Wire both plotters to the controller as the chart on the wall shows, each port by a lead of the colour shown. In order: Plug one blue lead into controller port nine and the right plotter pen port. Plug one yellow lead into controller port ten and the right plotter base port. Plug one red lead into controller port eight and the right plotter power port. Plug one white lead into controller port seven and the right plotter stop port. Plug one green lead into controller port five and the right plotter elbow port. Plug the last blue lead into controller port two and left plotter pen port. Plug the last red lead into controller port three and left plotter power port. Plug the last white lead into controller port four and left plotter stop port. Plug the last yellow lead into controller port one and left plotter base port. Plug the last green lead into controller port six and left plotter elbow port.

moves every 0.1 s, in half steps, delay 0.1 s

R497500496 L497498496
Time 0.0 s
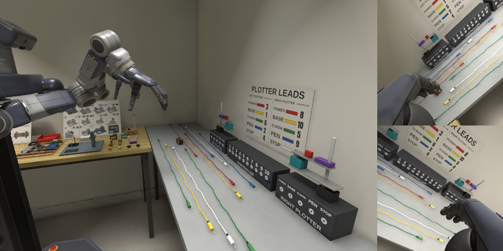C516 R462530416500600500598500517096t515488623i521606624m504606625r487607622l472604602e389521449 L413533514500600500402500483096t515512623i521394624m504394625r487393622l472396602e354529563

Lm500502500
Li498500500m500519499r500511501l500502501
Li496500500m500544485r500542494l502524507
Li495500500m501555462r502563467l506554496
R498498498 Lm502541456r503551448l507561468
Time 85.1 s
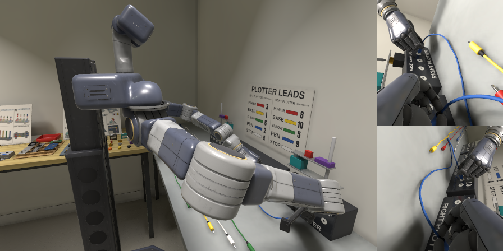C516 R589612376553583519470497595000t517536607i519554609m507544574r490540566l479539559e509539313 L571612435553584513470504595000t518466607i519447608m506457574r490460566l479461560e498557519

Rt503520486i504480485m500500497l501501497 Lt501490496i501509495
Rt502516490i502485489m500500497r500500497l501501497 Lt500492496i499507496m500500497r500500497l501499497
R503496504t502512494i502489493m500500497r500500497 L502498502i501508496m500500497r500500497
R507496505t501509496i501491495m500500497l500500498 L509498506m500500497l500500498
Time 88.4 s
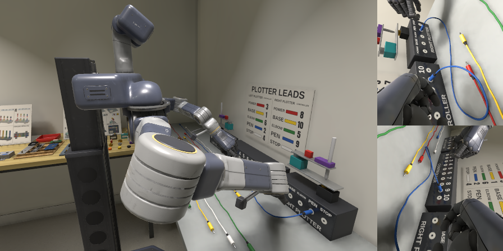C516 R573599384564575517488487598010t517529607i517565608m507544574r490540566l479539560e490533305 L547599460536587534442492581010t518471606i518436608m507456574r490460566l479461560e484548536

R488496513503512493500 L480498543504480507500
R490498512505512493500 L482500542503480506500
R490498512505512493500 L481500540503480506500
R489498514503512493500 L481500540503480506500e486490511
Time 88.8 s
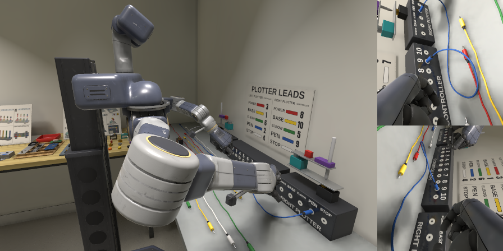C516 R571598386569571513497485599010t517529607i517565608m507544574r490540566l479539560e488534304 L543599470526588541431487572010t518471606i518436608m507456574r490460566l479461560e480547539

R489498514503512493500 L484498542503480506500e486488511
R489498514503512493500 L481498540503480504500e484492511
R491498514501514496500 L481498540503482504500
R491498514501514496500 L481500540503482504500
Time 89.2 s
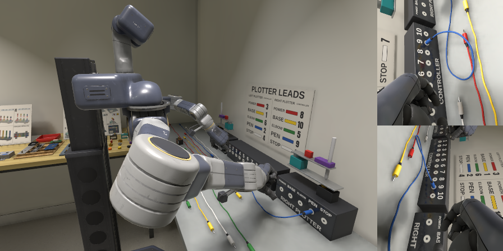C516 R569598389573568508506483598010t517529607i517565608m507544574r490540566l479539560e487534304 L539599479517588545422484560010t518471606i518436608m507456574r490460566l479461560e476545542

R490498512501514496500 L483500540503480504500
R489496514501514494500 L482498542503480504500
R486496521501522494500 L475498558502474502500
R483498526501530494500 L467498572502466502500e455494521
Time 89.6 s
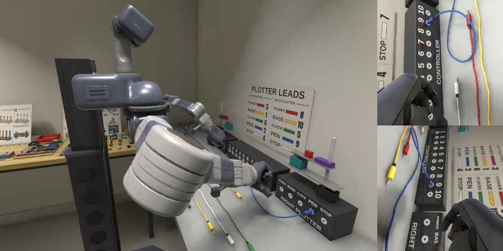C516 R567597392576565499517481597010t517529607i517565608m507544574r490540566l479539560e492531305 L535599489507587549414481547010t518471606i518436608m507456574r490460566l479461560e471545544

R483498526499532496500 L464498578504464499500e453490519
R483500526498534498500 L467498580506466497500e449494518
R483500526496536501500e589534550 L467498580505468495500e440500518
R482502524496536503500e587548558 L464498578505468493500e438500514
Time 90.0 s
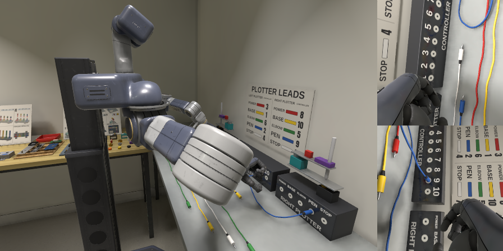C516 R564597397575563480540481590010t517529607i517565608m507544574r490540566l479539560e507533312 L527598506495586551404481522010t518471606i518436608m507456574r490460566l479461560e460544549

R484504523497538505500 L465498580507470493500e437498512
R484504523497538507500 L466498576508474490500e438498508
R487504519497530507500 L473498562509480492500
R491504514499522504500 L479498547507486495500
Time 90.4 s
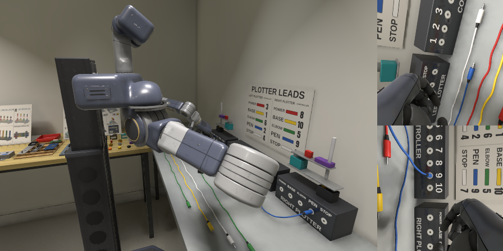C516 R560599402563566460563485576010t517529607i517565608m507544574r490540566l479539560e524546326 L519598524489584554401487500010t518471606i518436608m507456574r490460566l479461560e445544552

R492504512501520504500 L481498538507488495500
R492504512501520506500 L481498538507488495500
R492504512501520506500 L481500540507488495500
R492506512501518504500 L480502543507488495500e469500498
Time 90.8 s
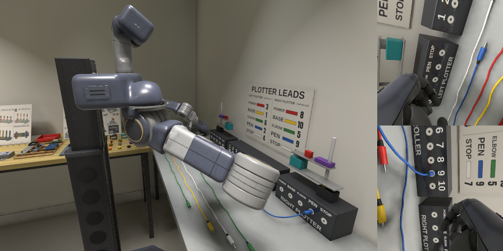C516 R558600404555568452574488566010t517529607i517565608m507544574r490540566l479539560e530555336 L516598532487582556401491491010t518471606i518436608m507456574r490460566l479461560e437544552

R490506512501518504500 L480502543507488495500e464496501
R490506512501520506500 L480502543507490493500e465496497
R490508512501518506500 L481506540507490495500e469506496
R492510510501518506500 L481512540505490495500e470510494
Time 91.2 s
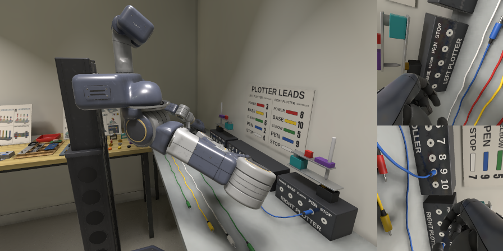C516 R556601406544571445583491555010t517529607i517565608m507544574r490540566l479539560e533562345 L512599542486580559402496482010t518471606i518436608m507456574r490460566l479461560e429544551

R492510510501518506500 L481516540505490495500e470512494
R491512514503518506500e512512538 L480520543507490496500e472510493
R488522521504520507500e534466557 L478532545507492496500e472516491
R485530525504522507500e542444569 L477544549507492495500e471522487
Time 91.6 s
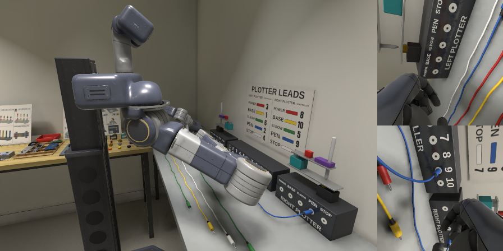C516 R553605410531574440591495541010t517529607i517565608m507544574r490540566l479539560e534566353 L507603553484577562404501473010t518471606i518436608m507456574r490460566l479461560e422546550

R483532526503514504500e524472559 L482544542
R482530522e506504540 L485536529502498500500
R488518511 L490518512
R496506501500500500500
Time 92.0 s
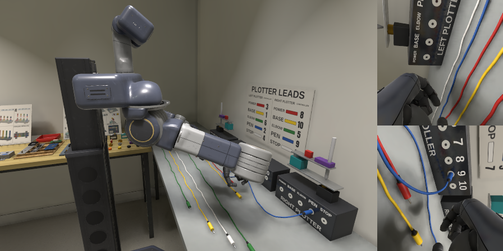C516 R549612415524575439594497533010t517529607i517565608m507544574r490540566l479539560e540560365 L503612562482576563405503470010t518471606i518436608m507456574r490460566l479461560e416550548

hold
L500498498
hold
hold
L499498496
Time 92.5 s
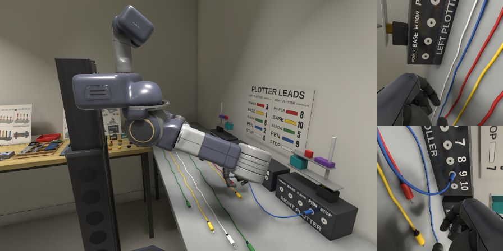C516 R549612415524575439595497533010t517529607i517565608m507544574r490540566l479539560e540561366 L503612562483575563405503470010t518471606i518436608m507456574r490460566l479461560e416550548

R499500496 L501496496
hold
hold
hold
R499518494500502500500
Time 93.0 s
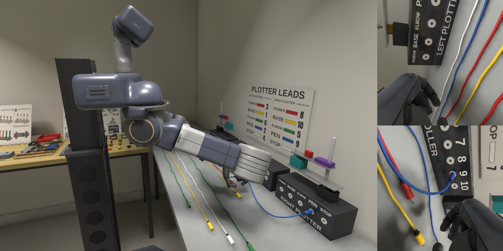C516 R549612415524575439594497533010t517529607i517565608m507544574r490540566l479539560e540561366 L503612561483575563405503470010t518471606i518436608m507456574r490460566l479461560e416550548

R500536492500504500500
R501540494502504500500
R499536496502504500500
R499528496
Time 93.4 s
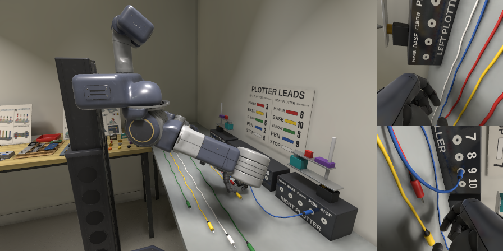C516 R550619414522575438595497530010t517529607i517565608m507544574r490540566l479539560e539564366 L503612561483575563405503470010t518471606i518436608m507456574r490460566l479461560e416550548

R500520498
hold
R498504498
Ri500499499 L500500498
